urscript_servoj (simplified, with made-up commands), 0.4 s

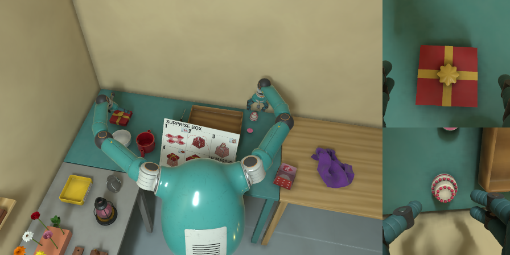R joints 101 67 -76 58 -83 80 118, 650 -391 103, 10 4 -99, 25 97 6, 60, tips 0 -39 146, 12 38 147, -12 38 147. L joints 89 71 -64 47 -76 58 -117, 710 476 96, 47 -16 -87, -33 -94 0, 126, tips 0 75 146, 12 -74 147, -12 -74 147. Torso joints 402. Base. Camera -681 77 1647, 62 -3 -79, -6 -100 -1
right: servoj([1.7567, 1.1740, -1.3272, 1.0136, -1.4452, 1.3906, 2.0524])
right: rq_move(135)
right: set_thumb([0.000, -0.039, 0.146])
right: set_index([0.012, 0.038, 0.147])
right: set_middle([-0.012, 0.038, 0.147])
left: servoj([1.5470, 1.2339, -1.1156, 0.8275, -1.3274, 1.0159, -2.0379])
left: rq_move(0)
left: set_thumb([0.000, 0.075, 0.146])
left: set_index([0.012, -0.074, 0.147])
left: set_middle([-0.012, -0.074, 0.147])
set_torso([0.402])
set_base([0.000, 0.000, 0.0000])

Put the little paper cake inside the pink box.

right: servoj([1.7457, 1.1687, -1.3279, 1.0079, -1.4484, 1.3765, 2.0455])
right: rq_move(148)
right: set_thumb([0.000, -0.034, 0.146])
right: set_index([0.012, 0.033, 0.147])
right: set_middle([-0.012, 0.033, 0.147])
left: servoj([1.5381, 1.2229, -1.1168, 0.8239, -1.3300, 1.0023, -2.0357])
left: rq_move(1)
left: set_thumb([0.000, 0.073, 0.147])
left: set_index([0.012, -0.072, 0.148])
left: set_middle([-0.012, -0.072, 0.148])
